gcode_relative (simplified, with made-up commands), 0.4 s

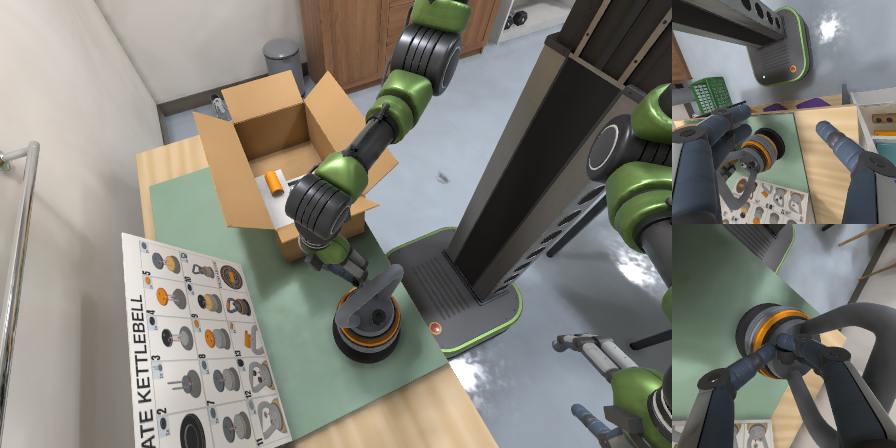R 461 88 172, -37 35 -86, -54 68 50, 10, tips 0 -16 144, 12 1 144, -12 20 146. L 264 391 263, -15 -40 -90, 30 85 -43, 70, tips 0 44 145, 12 -43 147, -12 -43 147. Base. Camera 575 333 776, -18 -52 -83, -92 40 -5

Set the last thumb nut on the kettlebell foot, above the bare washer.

T1 G91 G1 X15.0 Y-21.1 Z53.3 A4.1 B-1.2 C-6.2 S0.0
T2 G91 G1 X-0.1 Y0.3 Z-0.1 A0.0 B0.0 C0.0 S70.0
